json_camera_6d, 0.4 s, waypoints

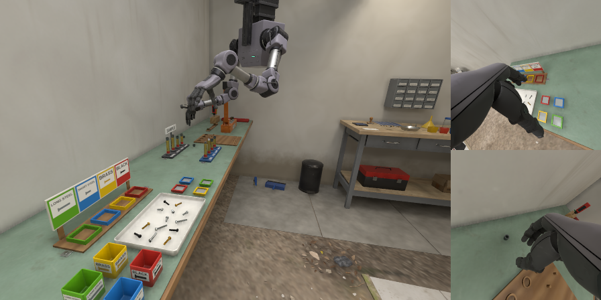R -297 -215 1734, -2 95 30, -32 -29 90, 35, tips 15 22 125, 23 72 126, 5 72 125, -11 40 65, -27 38 59. L -95 -189 934, -2 95 31, 88 -13 46, 96, tips 15 12 123, 26 -105 124, 5 -106 125, -16 -106 122, -40 -102 103. Base. Camera 464, 2 -95 -31
{"right": {"position": [-0.297, -0.215, 1.734], "rotation": [-0.947, 0.076, -0.311, -0.319, -0.295, 0.901], "gripper": 0.035, "thumb": [0.015, 0.022, 0.125], "index": [0.023, 0.072, 0.126], "middle": [0.005, 0.072, 0.125], "ring": [-0.011, 0.040, 0.065], "little": [-0.027, 0.038, 0.059]}, "left": {"position": [-0.095, -0.189, 0.934], "rotation": [-0.475, -0.282, 0.833, 0.879, -0.128, 0.458], "gripper": 0.096, "thumb": [0.015, 0.012, 0.123], "index": [0.026, -0.105, 0.124], "middle": [0.005, -0.106, 0.125], "ring": [-0.016, -0.106, 0.122], "little": [-0.040, -0.102, 0.103]}, "base": [0.000, 0.000, 0.000]}

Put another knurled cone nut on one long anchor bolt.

{"right": {"position": [-0.345, -0.182, 1.795], "rotation": [-0.689, 0.210, -0.694, -0.724, -0.223, 0.652], "gripper": 0.036, "thumb": [0.015, 0.022, 0.124], "index": [0.022, 0.072, 0.126], "middle": [0.005, 0.072, 0.125], "ring": [-0.011, 0.040, 0.065], "little": [-0.027, 0.038, 0.059]}, "left": {"position": [-0.095, -0.189, 0.934], "rotation": [-0.475, -0.282, 0.833, 0.879, -0.128, 0.458], "gripper": 0.096, "thumb": [0.015, 0.012, 0.123], "index": [0.026, -0.105, 0.124], "middle": [0.005, -0.106, 0.125], "ring": [-0.016, -0.106, 0.122], "little": [-0.040, -0.102, 0.103]}, "base": [0.000, 0.000, 0.000]}
